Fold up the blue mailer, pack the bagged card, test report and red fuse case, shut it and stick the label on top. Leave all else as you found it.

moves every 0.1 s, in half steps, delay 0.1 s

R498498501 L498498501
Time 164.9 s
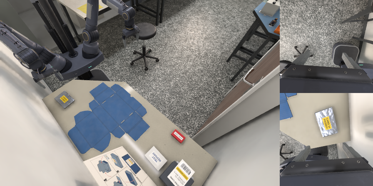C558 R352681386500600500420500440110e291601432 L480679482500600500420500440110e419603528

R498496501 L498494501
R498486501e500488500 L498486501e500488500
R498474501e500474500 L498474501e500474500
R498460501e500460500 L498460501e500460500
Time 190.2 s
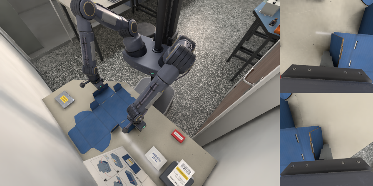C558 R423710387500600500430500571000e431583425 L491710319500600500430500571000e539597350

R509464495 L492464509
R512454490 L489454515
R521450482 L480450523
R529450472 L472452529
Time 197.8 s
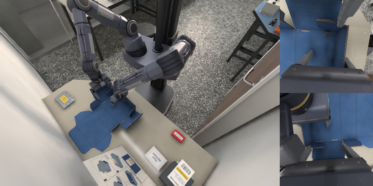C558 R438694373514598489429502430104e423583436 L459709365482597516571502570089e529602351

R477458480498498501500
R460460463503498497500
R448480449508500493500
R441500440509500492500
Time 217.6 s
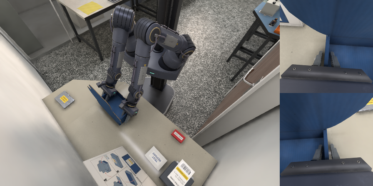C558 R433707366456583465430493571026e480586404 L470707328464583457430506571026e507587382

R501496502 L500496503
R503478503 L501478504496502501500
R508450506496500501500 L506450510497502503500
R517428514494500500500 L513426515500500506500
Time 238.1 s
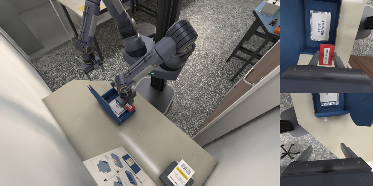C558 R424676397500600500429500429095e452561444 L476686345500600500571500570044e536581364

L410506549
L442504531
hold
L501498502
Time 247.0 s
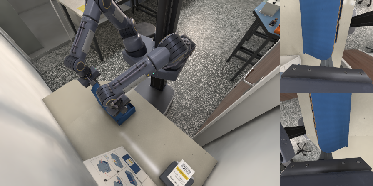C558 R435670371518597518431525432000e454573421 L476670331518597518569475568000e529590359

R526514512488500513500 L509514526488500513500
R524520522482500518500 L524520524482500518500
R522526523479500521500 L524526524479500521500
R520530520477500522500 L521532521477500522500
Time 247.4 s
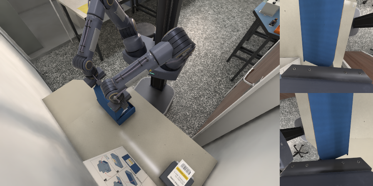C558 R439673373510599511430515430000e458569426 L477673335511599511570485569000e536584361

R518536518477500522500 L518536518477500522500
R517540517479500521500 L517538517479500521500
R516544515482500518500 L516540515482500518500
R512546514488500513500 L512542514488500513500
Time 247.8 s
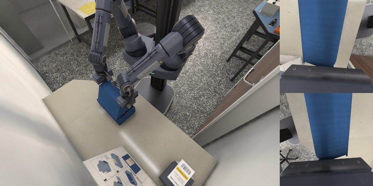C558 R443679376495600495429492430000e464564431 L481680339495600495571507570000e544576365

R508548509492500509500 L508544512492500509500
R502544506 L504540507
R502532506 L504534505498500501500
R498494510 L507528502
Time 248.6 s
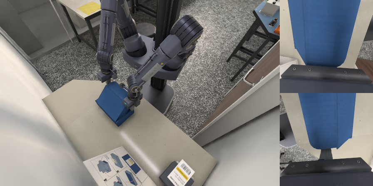C558 R444679380489599489430484430000e468561436 L484692341487598488570518569000e542577365

R510420478508500491540e494490526
R531446460509500492540
R553472442511500491540
R562490434511500491531
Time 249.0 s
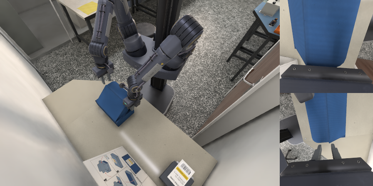C558 R448666374495600495429493430046e469561436 L484692341487598488570518569000e542577365

R560492438508500491500 L507510499499500498500
R540494460
R517498486502500499500
hold
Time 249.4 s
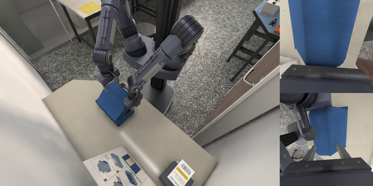C558 R457664364500600500429500429070e471564429 L484692341486598488570518569000e542577365

hold
R495530497
R489562494
R492572497
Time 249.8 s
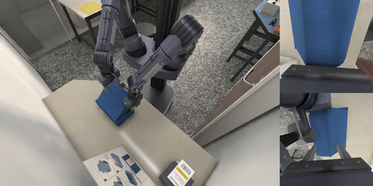C558 R457666363500600500429500430070e471565428 L484692341486598488570518569000e542577365

R496558498498500501470
R496536498488500510500e523506490
R495522497479500521500e542494506
R492512494474500528500
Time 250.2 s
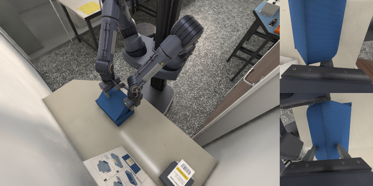C558 R456679362498600498429497430068e471569422 L484692341486598488570518569000e542577365

R496514495475500527500
R499514498479500521500
R497510497482500518500
R500512500
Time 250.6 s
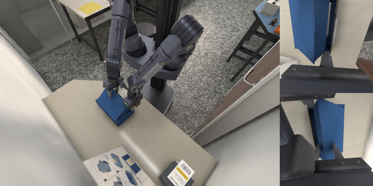C558 R455681361480596481432472433040e482568424 L484692341486598488570519569000e542577365

R503518503495500504500
R505524506
R507526508502500499526
R508524509506498495500
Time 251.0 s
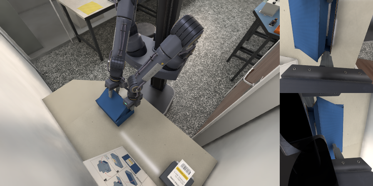C558 R455683362476594475433465434041e487568423 L484692341486598488570518569000e542577365

R510524512511498491500
R514526517517500486500
R521530521521500479500
R516528518523500478500
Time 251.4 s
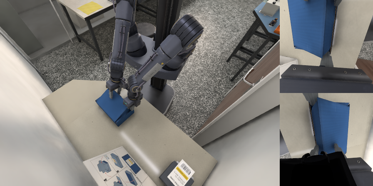C558 R457687363480596480432471432059e484569421 L484692341486598487570519569000e542577365

R514528517521500479500 L507504499
R514532517520498483500 L506484498
R514534517518498484500 L508462491
R505522506511500488500 L517454459491498505500
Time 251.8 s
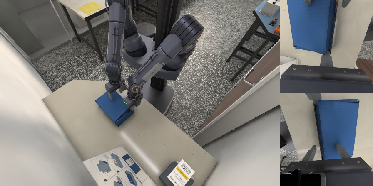C558 R459692366492599493430489430067e474572417 L484691341487598488570518569000e544576366

R503504503506500492500 L531460426479496513526
R501482502 L543470405473494515500
R493458501502500499460 L544472401472494516500
R458452497500500500460 L553476405472494516500
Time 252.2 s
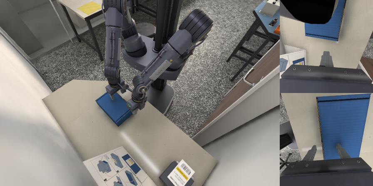C558 R459692366496600497430495429067e472573417 L489684328481595477567530568004e551573367

R420462495502500499460e458496512 L560482414472494516500
R396470492502502499460e447506503 L569492424475492517500
R397474491502500499462e448508500 L573500440476494515500
R404474493 L577504452476496515500e444490524
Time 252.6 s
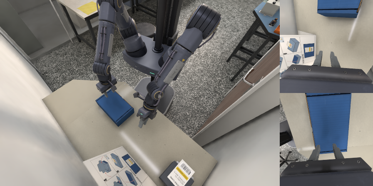C558 R446684365497600497429496430035e465571421 L501680310472586458559550563026e556571369

R408476495500500500500 L574504457478496514500
R427480495 L577500455475494514500
R459488498 L588502448473492515500
R490496501500500500500 L593504446472494516500
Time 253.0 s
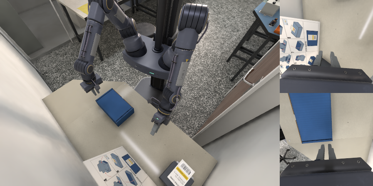C558 R427679363497600498429496430011e456573421 L516681300465575444551565556026e546570372

L596504446472494516500
L595504448472494516500
L592502447472494516500
L593504449473494518500
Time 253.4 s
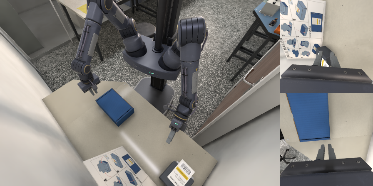C558 R426679363497600498429497430011e455573421 L535682289460559430541580544026e547578363

L592504450473494518500
L590502451473494518500
L590502451472494516500
L575500462478494514500
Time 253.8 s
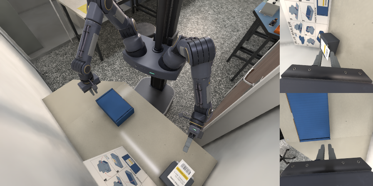C558 R426679363497600498429496430011e455573421 L555684277457539419528592529026e556590350

L541500480
hold
L497498503499500498500
hold
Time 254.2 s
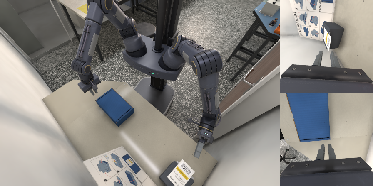C558 R426679363497600498429496430011e455573421 L565684272457528414522596520026e563597345

hold
L484520485
L471540467500502500500
L460540460e473548478
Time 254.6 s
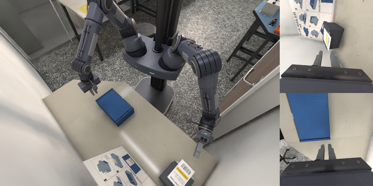C558 R426679363497600498429496430011e455573421 L564685271457528414522595520026e562599344

L463522466
L468506475
L477502483500498500474
L485500489
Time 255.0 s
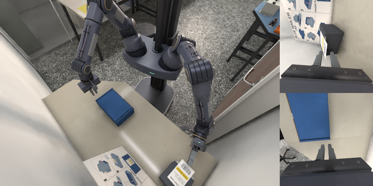C558 R426679363497600498429497430011e455573421 L556691263456528415522595520026e558606341

L490498495
hold
hold
L500508503502500499500
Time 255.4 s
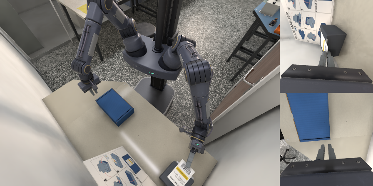C558 R426679363497600498429496430011e455573421 L554690261456526414521596519001e557606341

hold
hold
L500510503
L500500503
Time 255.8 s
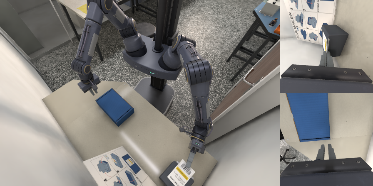C558 R426679363497600498429496430011e455573421 L554690261456525414520596518000e557606341

L500486503
L498464501
L498442501
L504432507
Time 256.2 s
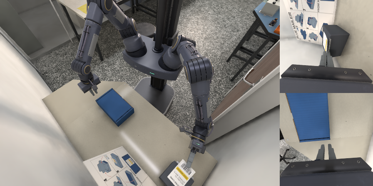C558 R426679363497600498429497430011e455573421 L554687261456527414521596519000e557603343

L510432518
L502448546
L486466573
L454484584
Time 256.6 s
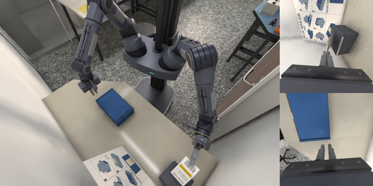C558 R426679363497600498429497430011e455573421 L555675265457528414522596520000e558591349

L430494584
L414500582500500500500
L412502581
L412502581500498500500e443486528
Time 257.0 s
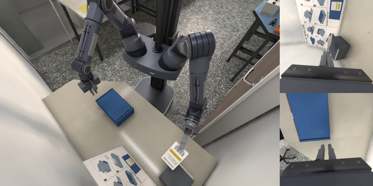C558 R426679363497600498429497430011e455573421 L543673282457528414522596520000e553583355

L413502580
L412502581
L412502581
L415502579
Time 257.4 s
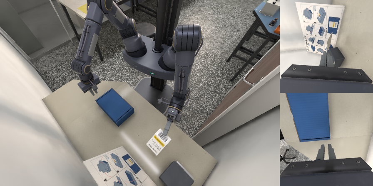C558 R426679363497600498429497430011e455573421 L525674298458528414522595520000e541580362

L413502580
L414502582500498500500
L416502580
L415502579
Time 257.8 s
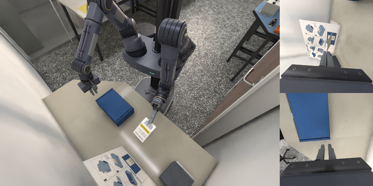C558 R426679363497600498429497430011e455573421 L508674314458528414522595520000e528580369

L416502577
L415502579498498501500e440506557
L416502580e445506558
L418502579e452506560
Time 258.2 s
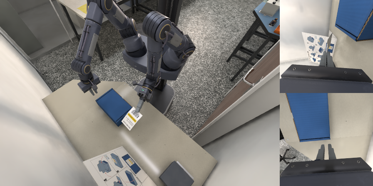C558 R426679363497600498429497430011e455573421 L488675332459528413521596520000e512581384

L415500579e456506562
L413502580500498500500e460508561
L416502577
L414502582
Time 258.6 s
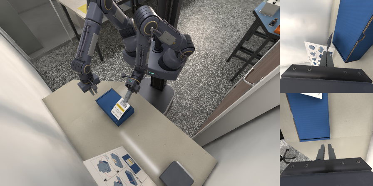C558 R426679363497600498429497430011e455573421 L470676348460527413521596520000e504583397

L421502576
L451502547
L482500518
hold
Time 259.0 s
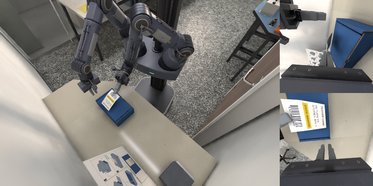C558 R426679363497600498429497430011e455573421 L457676361460527412521596520000e500585404

hold
hold
hold
R529504472 L504518499
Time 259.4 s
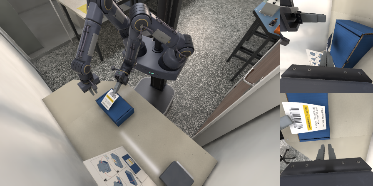C558 R426679363497600498429497430011e455573421 L457676361460528413521596520000e500585404

R555510442 L504536499
R572520427 L507544502
R570528434 L508540506
R559538452 L507534508
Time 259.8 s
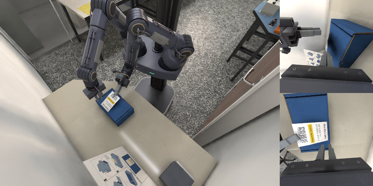C558 R438683350497600498429497430011e461579412 L458684361460527412521596520000e495591405

R545544472 L505528506
R525540492e514522477 L504514502
R514534504e510516484 L503504503500500500512
R505524506 L501498502
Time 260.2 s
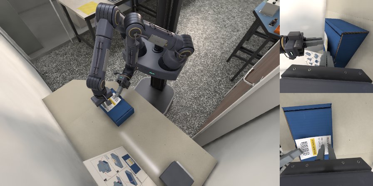C558 R444690347497600498429497430011e464583408 L458688362460527413521596520000e492595405

R503518503 L501496502
R501512502
L504498502
L511498509
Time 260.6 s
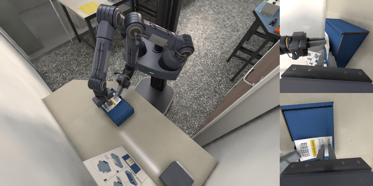C558 R444693347497600498429496430011e464584406 L459688362460528413521596520012e493595405

L522498516
L541496514e503496497
R501506502 L559494502
R501496502 L573486474
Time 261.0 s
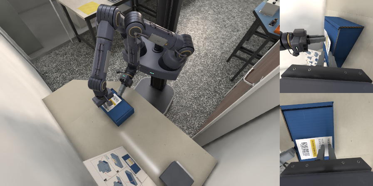C558 R444693347497600498429496430011e464584406 L466687364460528413521596520012e493594405

R507488508 L578480449
R526486527 L577478433
R545492546 L573478429500500500540
R540502540 L571478423500500500540e537482436
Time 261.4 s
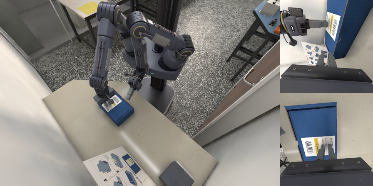C558 R447691350497600498429497430011e465582408 L479684353460528413521596521012e497590399

R520512520 L568480420500500500540e542484432
R504514505 L564484418500498500540e545486435
R501512502 L563484420500498500540
R501496502 L564482421498500501531
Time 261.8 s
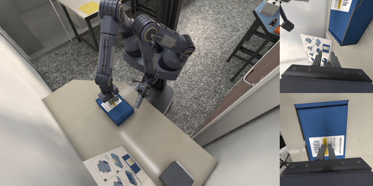C558 R451693354497600498429496430011e468579410 L493680337460528413521595521036e505587386

R507488508 L562482425
R526486527 L540488452500500500500
R546492547 L515494484
R540504540
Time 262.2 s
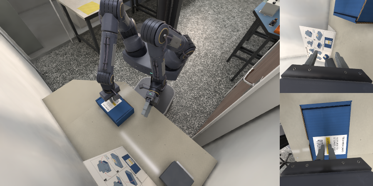C558 R454691357497600498429496430011e469577412 L503678324460528413521596521060e514584377

R520512520
R504516505
R500510503
R500492503
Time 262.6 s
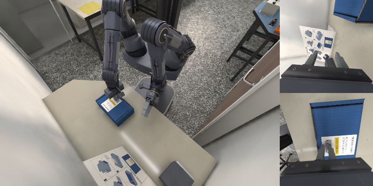C558 R458693361497600498429496430011e471576413 L503678324460528413521596521060e514584377

R497474505500500500540
R477446522500500500540
R457430545500500500540e481456558
R442434561500500500540
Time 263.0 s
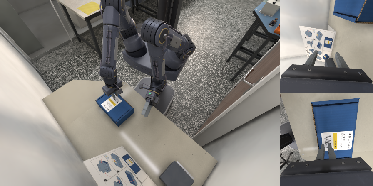C558 R455686364497600498429496430013e470573417 L503678324460528413521596521060e514584377

R435444569500500500539
R426460574
R428472575
R425478578
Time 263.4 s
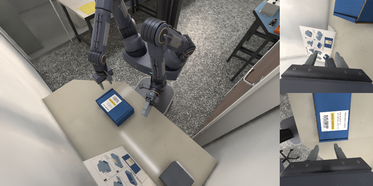C558 R440676380498600497429496430051e461563435 L502678324460528413521596521060e514584377

R429480574
R454488548
R484496519
hold
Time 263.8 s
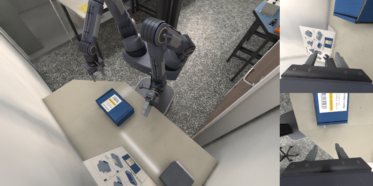C558 R430673390498600497429496430060e456561443 L502678324460528413521596521060e514584377

hold
hold
hold
hold
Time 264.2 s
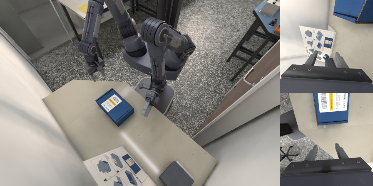C558 R430673390497600498429497430060e456561443 L502678324460528413521596521060e514584377

hold
hold
hold
hold
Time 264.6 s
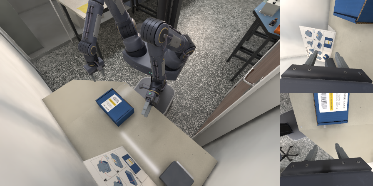C558 R430673390497600498429497430060e456561443 L502678324460528413521596521060e514584377

hold
hold
hold
hold
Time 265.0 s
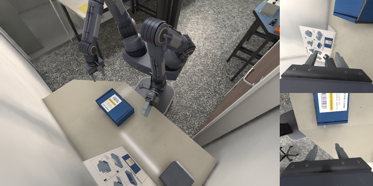C558 R430673390497600498429497430060e456561443 L502678324460528413521596521060e514584377

done
